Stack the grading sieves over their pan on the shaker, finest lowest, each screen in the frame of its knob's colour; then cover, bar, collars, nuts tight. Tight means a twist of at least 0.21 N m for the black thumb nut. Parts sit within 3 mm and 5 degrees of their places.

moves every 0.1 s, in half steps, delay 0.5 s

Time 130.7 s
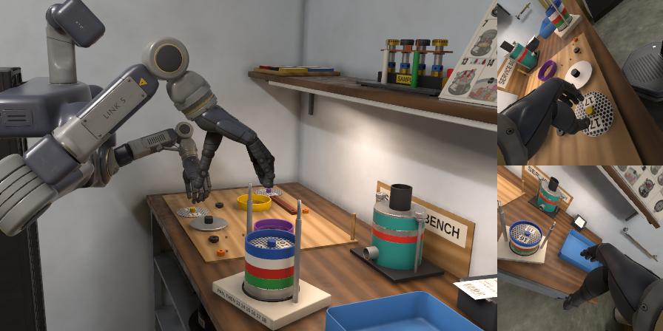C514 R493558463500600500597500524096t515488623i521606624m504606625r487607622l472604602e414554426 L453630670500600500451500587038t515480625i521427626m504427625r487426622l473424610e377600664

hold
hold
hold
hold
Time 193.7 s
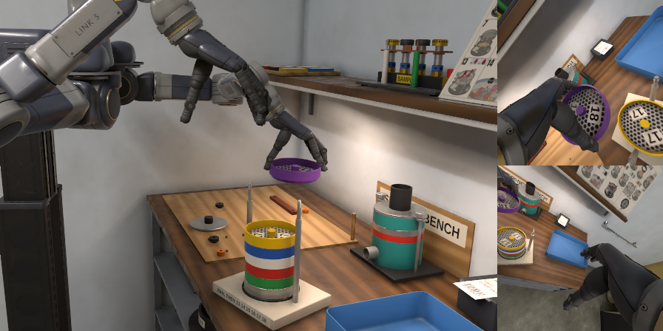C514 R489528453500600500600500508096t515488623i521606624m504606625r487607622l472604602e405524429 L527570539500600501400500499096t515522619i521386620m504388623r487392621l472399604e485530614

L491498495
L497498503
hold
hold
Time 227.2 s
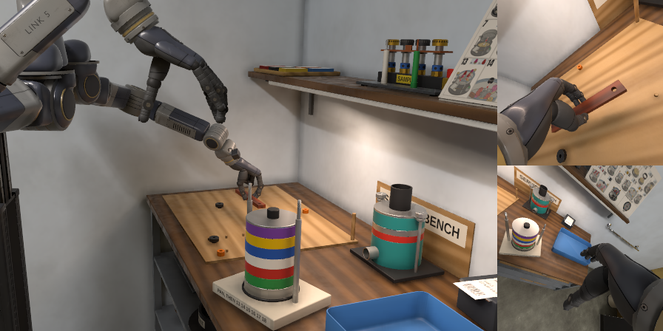C514 R473527451501600501599499516096t515488623i521606624m504606625r487607622l472604602e395524421 L503624657501600500408501460020t515470624i524435625m506435625r490457556l478459551e409548668

hold
hold
hold
L512488480500506500500
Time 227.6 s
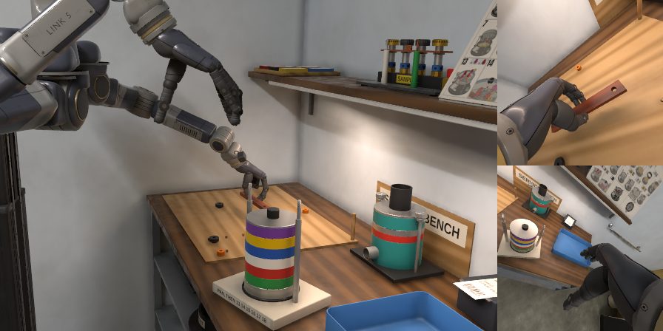C514 R478528453500600500599500516096t515488623i521606624m504606625r487607622l472604602e395524422 L506627658499600500408499460020t515470624i524435625m506435625r490457556l478459551e409548669

L525476458500514500500
L540466436500518500500
L550460422500520500500e557480479
L553458413500522500500e564476474
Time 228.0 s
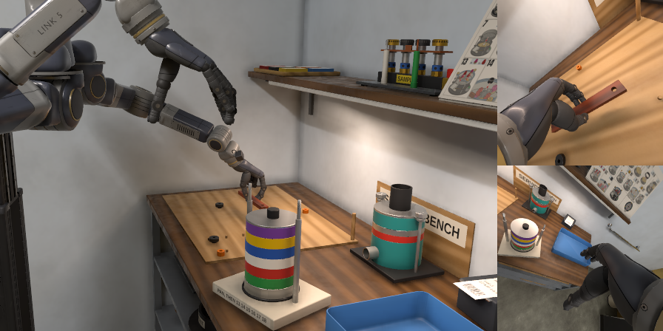C514 R476528452500600500599500516096t515488623i521606624m504606625r487607622l472604602e395524421 L505626658500600500408500460020t515470624i524435625m506435625r490457556l478459551e409548668

L550458412499520498500e561478470
L544456412499516498500e554484468
L538454411502514499500e558480463
L533454408502512499500e554482461
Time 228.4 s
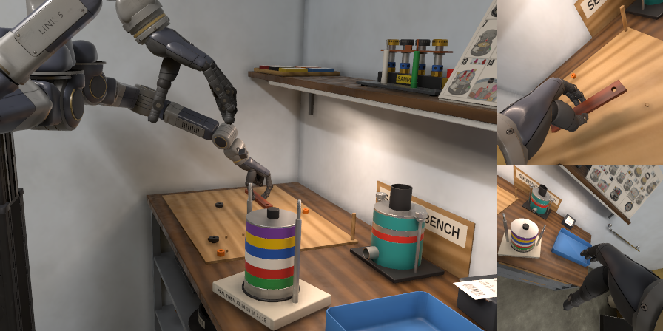C514 R476528452500600500599500516096t515488623i521606624m504606625r487607622l472604602e395524421 L513621647500600500405499470020t515470624i524435625m506435625r490457556l478459551e419545665

L530454408499510498500e551484458
L526454406499506498500e553478454
L522454404500504500500e552476450
L516454404e550482444
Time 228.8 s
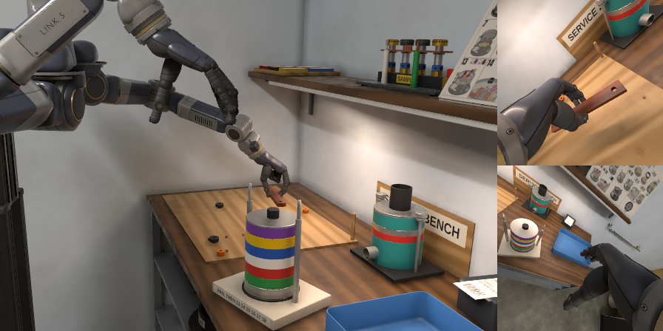C514 R477528452500600500599500516096t515488623i521606624m504606625r487607622l472604602e395524421 L523613630500600499402499483020t515470624i524435625m506435625r490457556l478459551e428541661

R496498501 L511452403500498500500e544478443
L502454402499494498500e544478438
L498454403499492498500e540476436
L494452404500490500500t504467486i497518494m500515494e535472432
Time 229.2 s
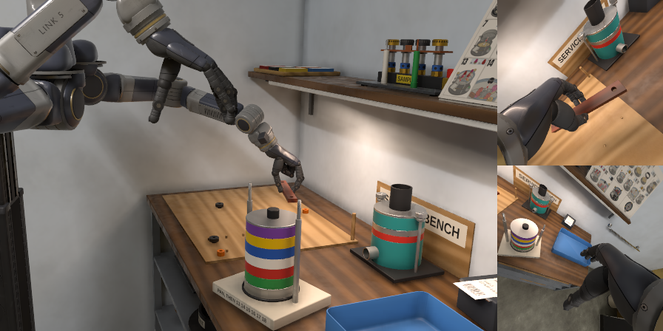C514 R476528452500600500599500516096t515488623i521606624m504606625r487607622l472604602e395524421 L530603609500600500400500490020t515470624i524435625m506435625r490457556l478459551e440536652

L488454404500486500500e533474426
L482454403500482500500e531474418
L478454404500480500500
L472454406500478500500
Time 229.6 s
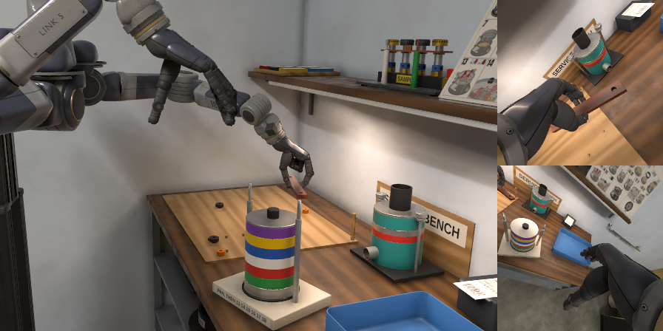C514 R476528452500600500599500516096t515488623i521606624m504606625r487607622l472604602e395524421 L533592584500600500401500488020t515470624i524435625m506435625r490457556l478459551e452530636

L468456407500476500500
L462458407500474500500e507476398
L459462407502472499500
L455472408502468499500
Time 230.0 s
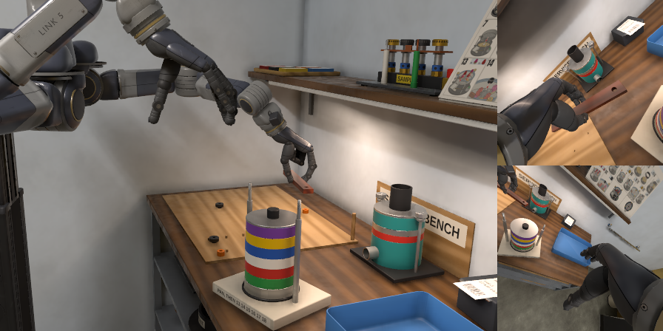C514 R476528452500600500599500516096t515488623i521606624m504606625r487607622l472604602e395524421 L532583565500600500402500478020t515470624i524435625m507434625r490457556l478459551e457525623

L452484413500468500500
L458496431500474500500
L469502453500480500500
L482502478
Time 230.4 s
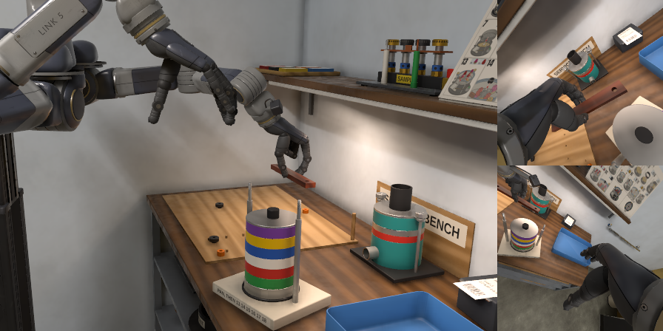C514 R476528452500600500599500516096t515488623i521606624m504606625r487607622l472604602e395524421 L525573544500600500408500461020t515470624i524435625m507434625r490457556l478459551e461521603

hold
Lt505467485
hold
hold
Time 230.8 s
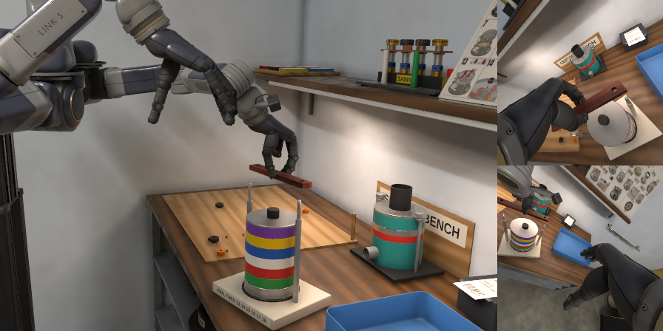C514 R476528452500600500599500516096t515488623i521606624m504606625r487607622l472604602e395524421 L516570524500600500419500441020t515470624i524435625m507434625r490457556l478459551e458520579

L497498500
hold
hold
hold
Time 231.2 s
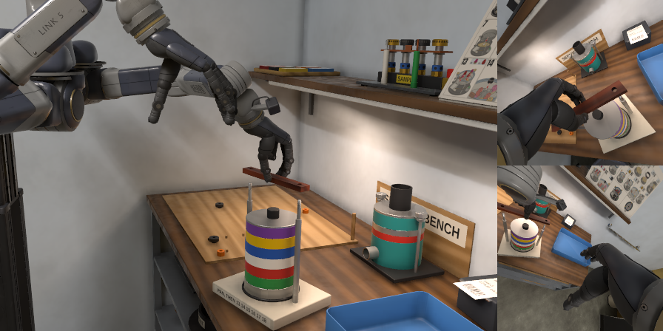C514 R476528452500600500599500516096t515488623i521606624m504606625r487607622l472604602e395524421 L514570522500600500422500437020t515470624i524435625m507434625r490457556l478459551e457521575

hold
L497498505
L497498505500498500500
hold
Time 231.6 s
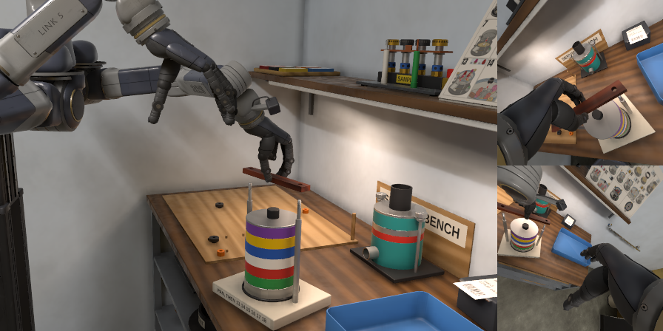C514 R476528452500600500599500516096t515488623i521606624m504606625r487607622l472604602e395524421 L514570521500600500422500438020t515469624i524435625m507434625r490457556l478459551e456521575

hold
hold
hold
hold
hold
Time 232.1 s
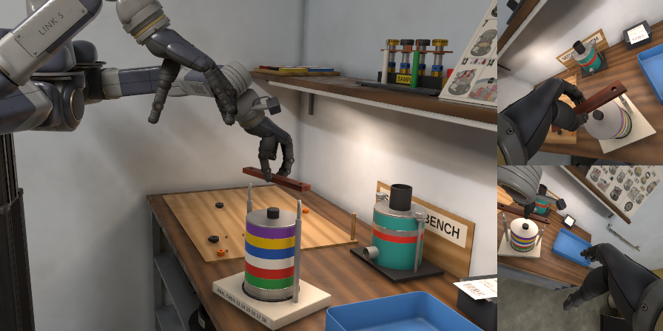C514 R476528452500600500599500516096t515488623i521606624m504606625r487607622l472604602e395524421 L514570522500600500422500437020t515469624i524435625m507434625r490457556l478459551e457521575

L494508499
L493516498502498499500
L492520496
L493518498502498499500
L496512498502498499500e494500489
L498506501
L498504504
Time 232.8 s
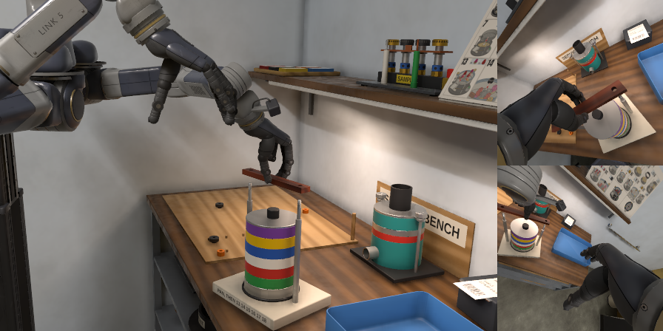C514 R476528452500600500599500516096t515488623i521606624m504606625r487607622l472604602e395524421 L514571521500600500422500437020t515469624i524435625m507434625r490457556l478459551e457521575

L498506507
L499506506
L497506503
L496506501
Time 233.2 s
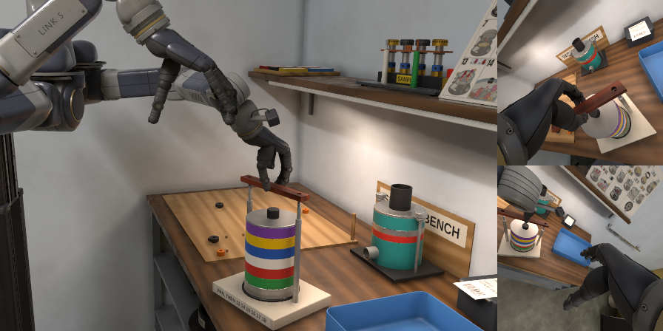C514 R476528452500600500599500516096t515488623i521606624m504606625r487607622l472604602e395524421 L514575521501600502424502436020t515469624i524435625m507434625r490457556l478459551e456523573

L496506501
L497504503
hold
hold
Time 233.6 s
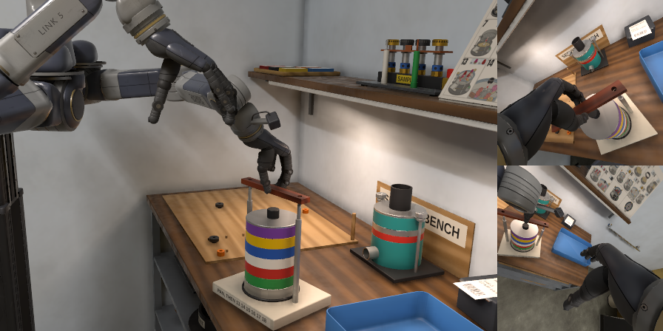C514 R476528452500600500599500516096t515488623i521606624m504606625r487607622l472604602e395524421 L514577521501600502424502435020t515469624i524435625m507434625r490457556l478459551e456524573

hold
hold
hold
hold
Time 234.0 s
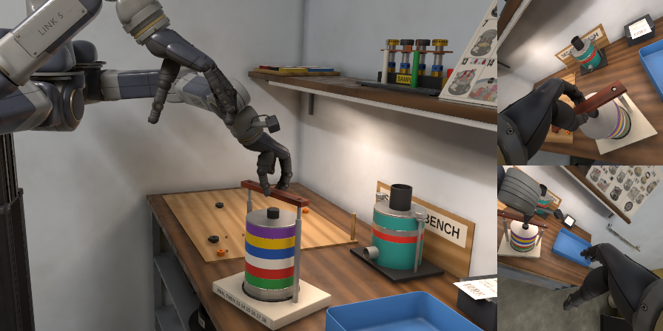C514 R476528452500600500599500516096t515488623i521606624m504606625r487607622l472604602e395524421 L514578521501600502424502435020t515469624i524435625m507434625r490457556l478459551e456524573

L497514503
L497532503
L497536503
L497530503
L496518501
hold
L497500503
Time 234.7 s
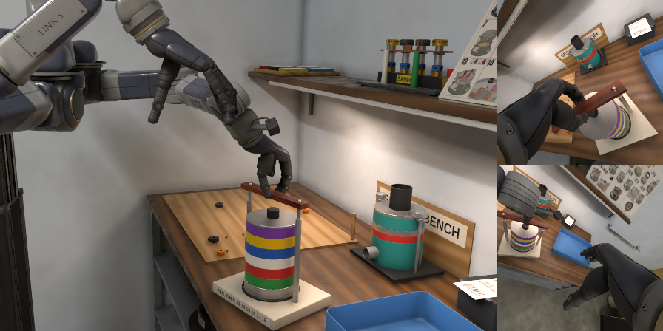C514 R476528452500600500599500516096t515488623i521606624m504606625r487607622l472604602e395524421 L514581521501600502424502435020t515469624i524435625m507434625r490457556l478459551e456525573

Lm498517493
hold
hold
hold
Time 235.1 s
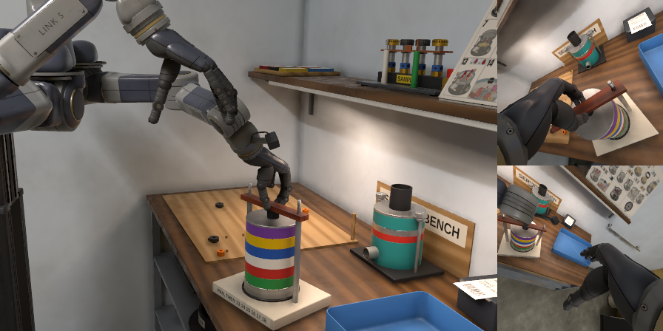C514 R476528452500600500599500516096t515488623i521606624m504606625r487607622l472604602e395524421 L514586521501600502424502435020t515469624i524435625m507434625r490457556l478459551e456529573

Lt504475490i498514495m500512495
Lt501491498i499505499m500504499
Lt500501500i500499500m500499500
L497496503t500502500i500498500m500498500
L497484503t500503500i500497500m500497500
L497468503t500503500i500496500m500496500
L497460503t500510500i500492500m500491500r500502504l500500503
L496462501i500494500m500494500r500501503l500501503
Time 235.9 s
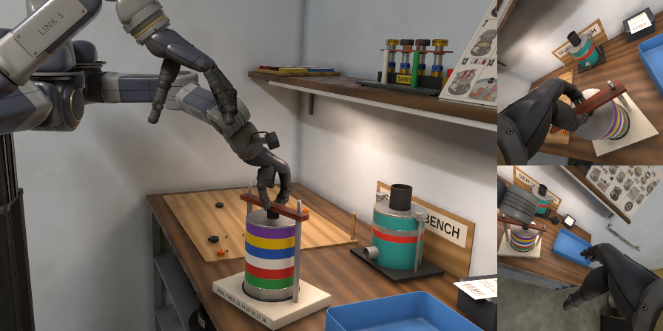C514 R476528452500600500599500516096t515488623i521606624m504606625r487607622l472604602e395524421 L514586521501600502424502436021t515470624i523434626m506434625r490457556l478459551e456529573

L496476501t500506500m500497500r500502506l501502506
L498490501r500501504l500501503
Lr500500504l500500503
Lr500500502l500500502
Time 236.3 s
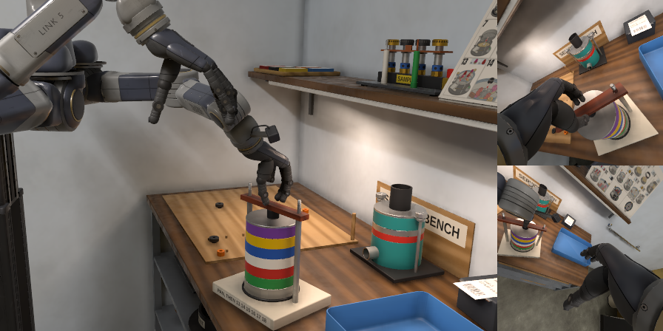C514 R476528452500600500599500516096t515488623i521606624m504606625r487607622l472604602e395524421 L514582521501600502424502435029t515474624i523430626m506429625r490457556l478459551e456527573

Lr500500502
Lr500500502l501500501
Lr500500502l501500501
hold
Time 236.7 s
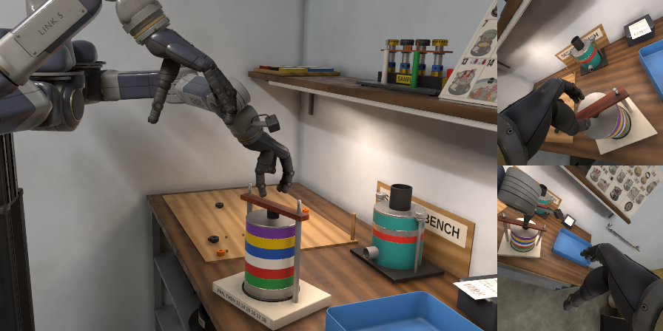C514 R476528452500600500599500516096t515488623i521606624m504606625r487607622l472604602e395524421 L514578521501600502424502436042t515482624i523425626m506424625r490459562l478460556e456525573

L498498507r500501501l500501501
L502490524500504500500e508486525
L508478548500508500500
L511470574498512501500
L511468592498516501500
L507480603500516500500e510484613
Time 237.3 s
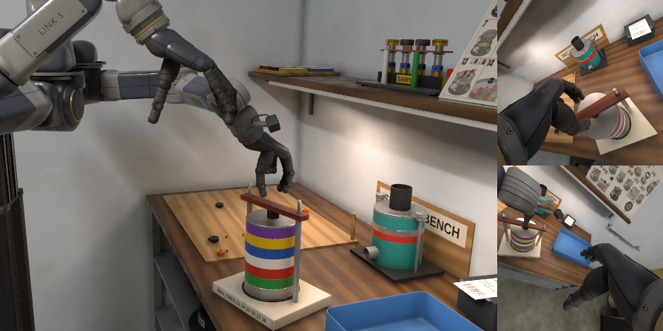C514 R476528452500600500599500516096t515488623i521606624m504606625r487607622l472604602e395524421 L514578521501600502424502436042t515482624i523425626m506424625r490459566l479460559e456525573

L501498602500514500500e501488611
L492524597498512501500e496506602
L483546589498510501500e489516594
L476558582500506500500
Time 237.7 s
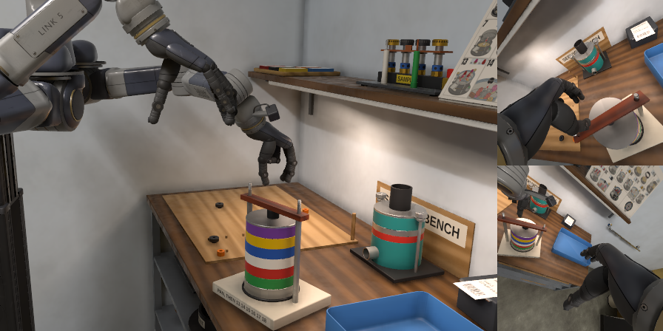C514 R476528452500600500599500516096t515488623i521606624m504606625r487607622l472604602e395524421 L517572536501600501418501443042t515482624i523425626m506424625r490460566l478461560e460520591

L468562578500504500500
L459566573
L452566568e475524564
L446564563500496500500e475522557
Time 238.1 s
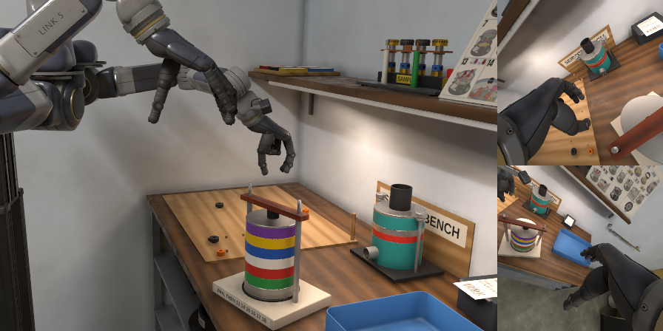C514 R476528452500600500599500516096t515488623i521606624m504606625r487607622l472604602e395524421 L516575555501600501413501450042t515482624i523425626m506424625r490460566l478461560e460519610

L438564556500494500500e477524547
L431562549500492500500
L428560544498492501500
L421558539498490501500
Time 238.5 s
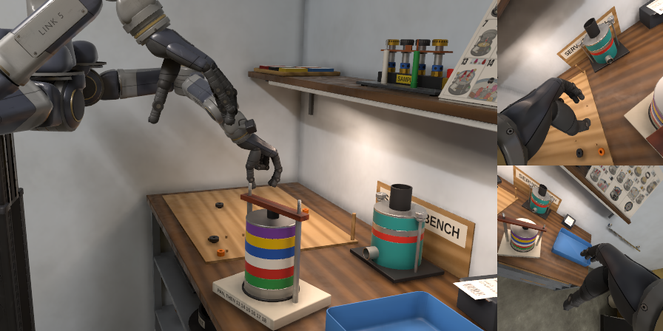C514 R476528452500600500599500516096t515488623i521606624m504606625r487607622l472604602e395524421 L507592573501600501412501452042t515482624i523425626m506424625r490460566l478461560e454526632

L417556535501488502500e482530520
R497498503 L416554530501486502500e485534513
L418552523500486500500e485538513
L433540516500488500500e488534507
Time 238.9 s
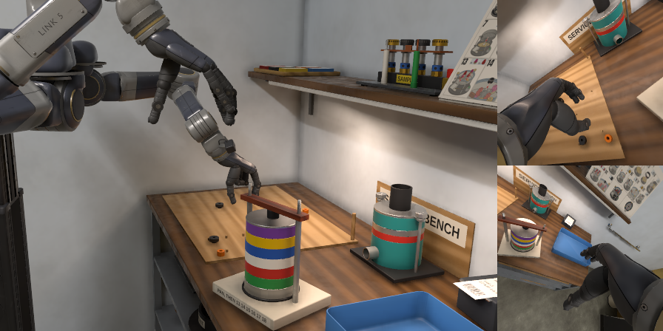C514 R476528452500600500599500516096t515488623i521606624m504606625r487607622l472604602e395524421 L495604583501600500414501448042t515482624i523425626m506424625r490460566l478461560e449531640

L452526511500492500500e493522504
L474512506
L490504503501498502500
hold
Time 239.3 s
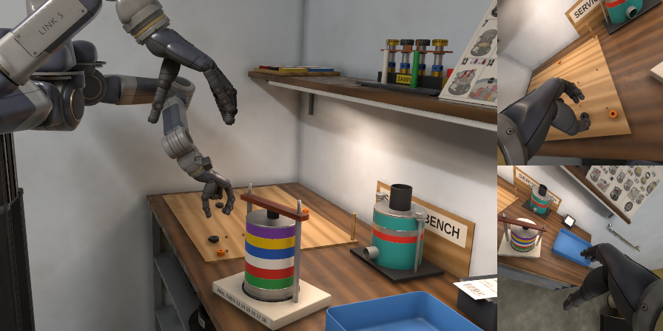C514 R476528452500600500599500516096t515488623i521606624m504606625r487607622l472604602e395524421 L475618590501600500420500440042t515482624i523425626m506424625r490460566l478461560e443541647

hold
hold
hold
hold
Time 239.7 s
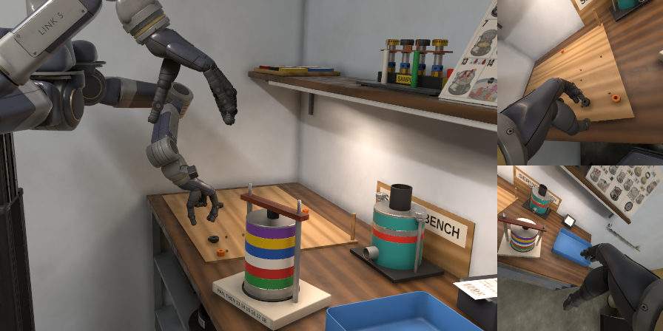C514 R476528452500600500599500516096t515488623i521606624m504606625r487607622l472604602e395524421 L468622592501600500423501437042t515482624i523425626m506425625r490460566l478461560e442544647

L500500500
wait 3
B500500496
B502501484
B505502467
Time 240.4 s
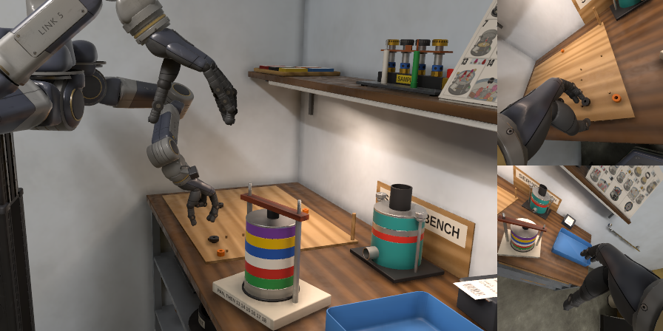C514 R476528452500600500599500516096t515488623i521606624m504606625r487607622l472604602e395524421 L469622591500600500423500436042t515482624i523425626m506425625r490460566l478461560e443544647

B507503451
B509503441
B510503436
B510503436
B508503440
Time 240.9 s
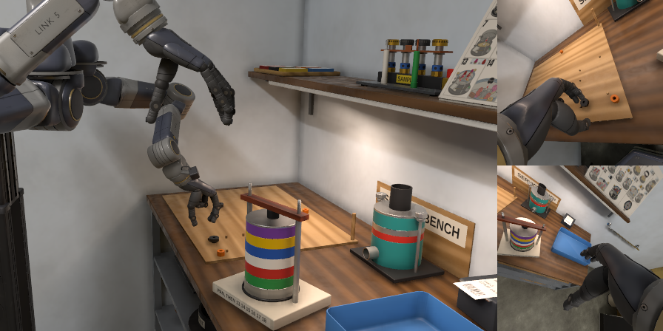C514 R473528449500600500599500513096t515488623i521606624m504606625r487607622l472604602e390524421 L470622589500600500421500439042t515482624i523425626m506425625r490460566l478461560e449544644

B507503450
B505502463
B503501480
hold
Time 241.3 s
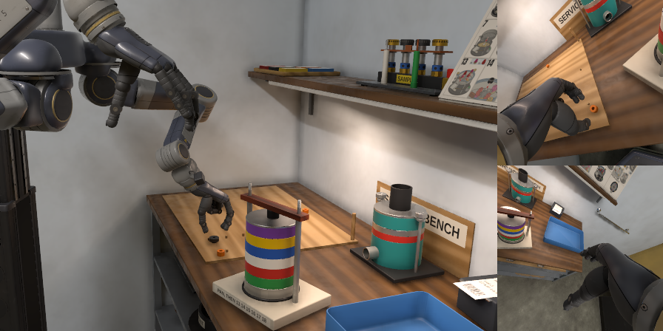C514 R459528434500600500600500494096t515488623i521606624m504606625r487607622l472604602e370524422 L481622572500600500411500454042t515482624i523425626m506425625r490460566l478461560e470544630

hold
hold
hold
hold
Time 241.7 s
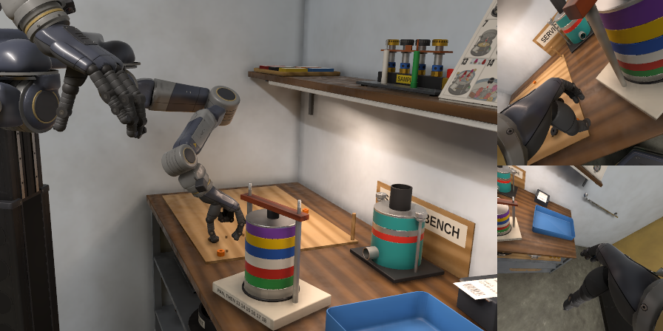C514 R446528426500600500598500481096t515488623i521606624m504606625r487607622l472604602e359524425 L486622559500600500406500466042t515482624i523425626m506425625r490460566l478461560e481544620

L493510524500494500500i500501500
L489522550500488500500t501494499i500503499m500503499r500500499
L483534574500484500500t500498500i500502500m500502500r500499500e478508549
L479540585498482501500t501494499i500504499m500503499r500500499l500500499e474504553
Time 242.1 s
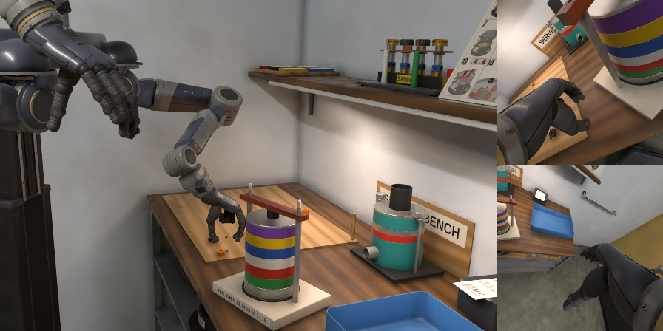C514 R445528425500600500598500480096t515488623i521606624m504606625r487607622l472604602e358524425 L486622558500600500405500467042t515482624i523425626m506425625r490460566l478461560e482544619

L482534572499484498500t500501500i500499500m500499500r500500501l501500500
L487524550500488500500i500499500m500500501
L493512526t500503501
L498504510500498500500
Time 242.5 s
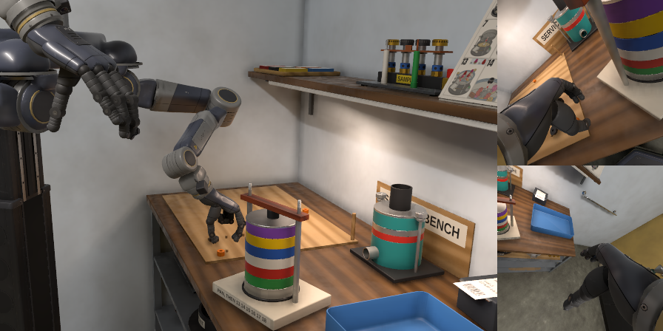C514 R445528425500600500598500480096t515488623i521606624m504606625r487607622l472604602e358524425 L485625565500600500408500462038t515479624i523427625m506426625r490460566l478461560e478546626

hold
Lm500500499
Lr500500499
hold
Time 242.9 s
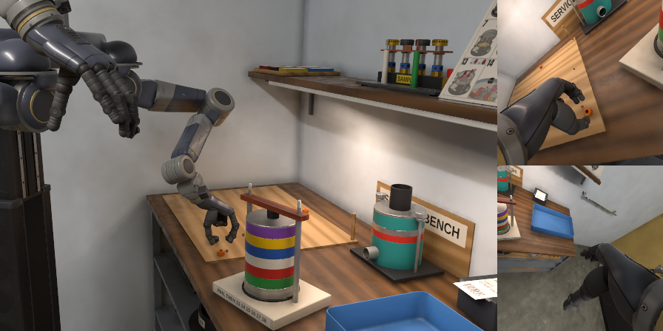C514 R445528426500600500598500480096t515488623i521606624m504606625r487607622l472604602e358524425 L482632578500600500412500453037t515478624i523427625m506426625r490460566l479461559e474547633

hold
L500514500t500498500i500502500m500502500
L500530500t500493499e490530498
L500536500t500498500e483542504
L498532501t500493499i500503500m500503500e485534504
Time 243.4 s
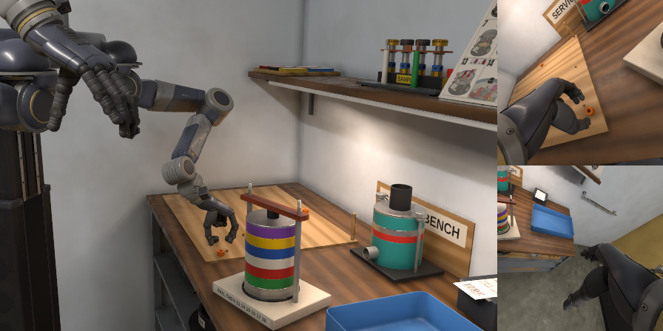C514 R445528425500600500598500480096t515488623i521606624m504606625r487607622l472604602e358524425 L482632579500600500412500452038t515480624i523427625m506427625r490460566l479461560e474547634

L498518501t500502500i501500500m500500501
Lm500498501
L497504503i500499500
Lm500496501
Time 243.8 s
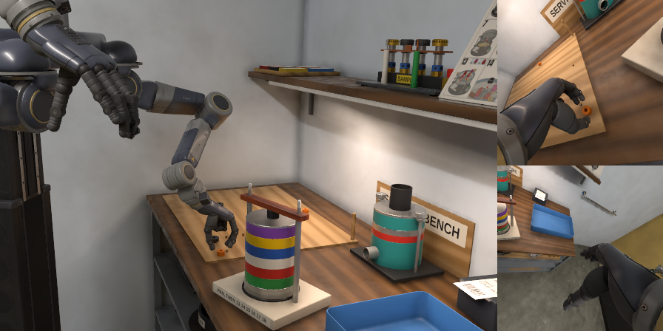C514 R445528425500600500598500480096t515488623i521606624m504606625r487607622l472604602e358524425 L482638579500600500412500452032t515476624i523428625m506429625r490460566l479461559e472552634

Lm500496502
Lm500495502
hold
Lm500494502
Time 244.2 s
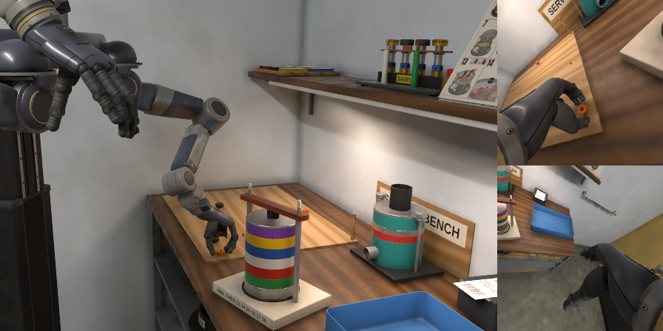C514 R445528425500600500598500480096t515488623i521606624m504606625r487607622l472604602e358524425 L482639579501600500412501452032t515477624i524429625m506431624r490460566l479461559e471554634

Lt500497500i500503500m500500502
L498502504t500489500i500511500m500509501
L498500504i500511500m500510501
Lt500495500i500505500m500501500
L497498503t500496499i500501499m500501499
Lt501491497i499502499m500504498r500500497l500500498
Lt501490497i499504499m500506498
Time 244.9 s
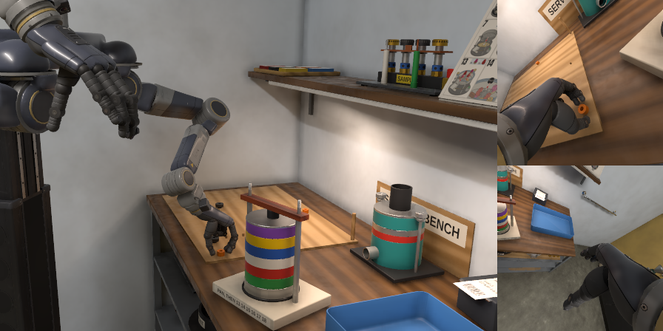C514 R445528425500600500598500480096t515488623i521606624m504606625r487607622l472604602e358524425 L482639579501600500412501452026t515474624i524433625m506434625r490460566l479461559e471554634

Lt500494498m500504498r500500497l501500497
Li499505499m500505499r500500497
L498498501t500494499r500500497l501499497
L498496501t500493499r500500497
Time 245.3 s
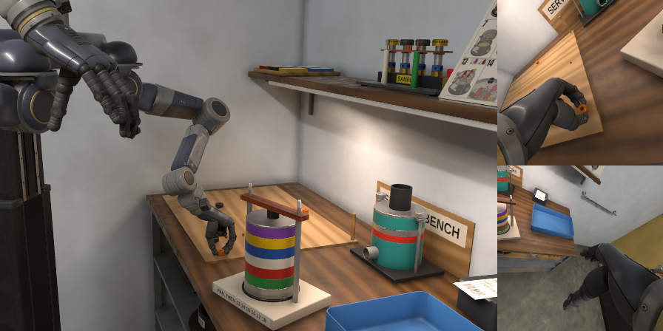C514 R445528425500600500598500480096t515488623i521606624m504606625r487607622l472604602e358524425 L482640579500600500412500452015t515468624i524438625m506437625r490460565l479461559e471554634

L498494501
L498490501t501491497i500503499r500499497l500500498
L498476501
L503462500
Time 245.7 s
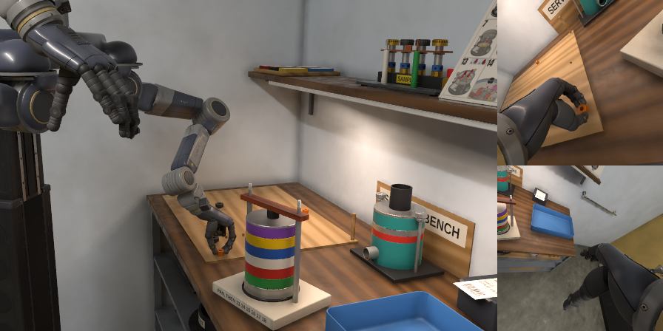C514 R445528425500600500598500480096t515488623i521606624m504606625r487607622l472604602e358524425 L482640579500600500412500452015t515468624i523439625m506438625r490460562l480461556e471554634

L520446496500506500500t500492498m499505498r499499498l500499499e508458509
L539432494500512500500e510440510
L555422488500514500500e509432511
L561416483500516500500r500498499l500499499e506430511
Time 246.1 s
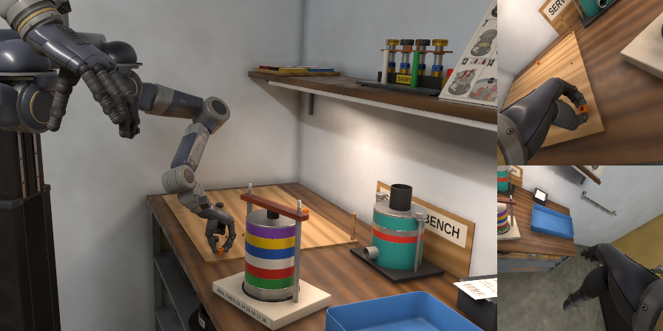C514 R445528425500600500598500480096t515488623i521606624m504606625r487607622l472604602e358524425 L482638579500600500412500452014t515468624i523439625m507438626r491459558l479460553e471554635

L562416480500518500500e504432505
L562418478500518500500e503438503
L568424470500518500500e503448495
L572434462500518500500t500490498i499504499m500506498e510456484
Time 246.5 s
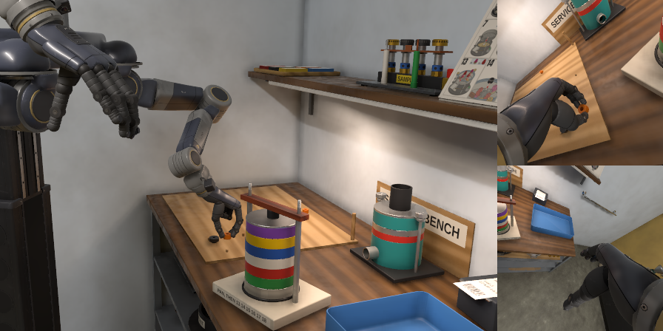C514 R445528425500600500598500480096t515488623i521606624m504606625r487607622l472604602e358524425 L490622577500600500409500458014t515468624i524439625m506438625r490459557l479459552e473541637

L574442452499518498500e515466474
L572448443499518498500i499505498m500507497e521476462
L565452434500516500500t501490497e524482454
L557450427499514498500t501489496e527486442
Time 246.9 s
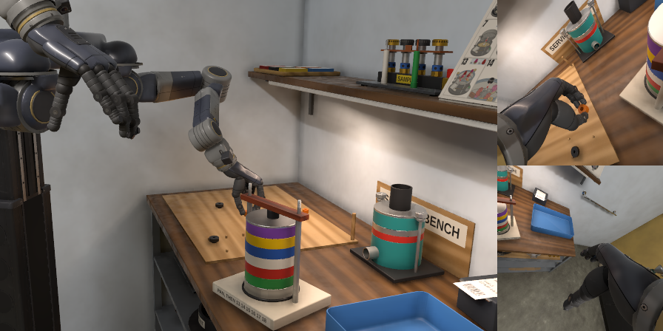C514 R445528425500600500598500480096t515488623i521606624m504606625r487607622l472604602e358524425 L502606573500600501405500469014t515468624i524439625m506438625r490457556l478459551e473530638

L546450421499510498500e526484437
L535450417500508500500
L524452410
L515454408499502498500e518486415
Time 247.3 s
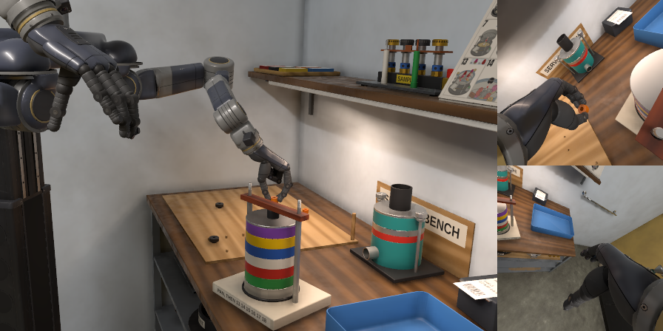C514 R445528425500600500598500480096t515488623i521606624m504606625r487607622l472604602e358524425 L519594561500600501402500483014t515468624i523440625m506438625r490457556l478459551e477522633

L503456407499500498500
L496458404499498498500
L488462404499494498500e501492398
L485466409499492498500e494492401
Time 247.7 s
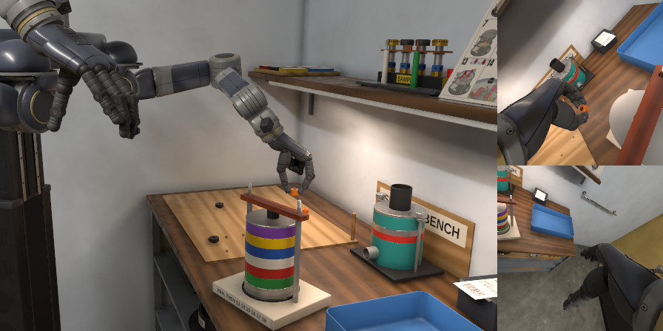C514 R445528425500600500598500480096t515488623i521606624m504606625r487607622l472604602e358524425 L530582540499600501400499490014t515468624i523440625m506439625r490457556l478459551e484518613

L483472429500494500500e490492418
L485480450500496500500
L491490476
hold
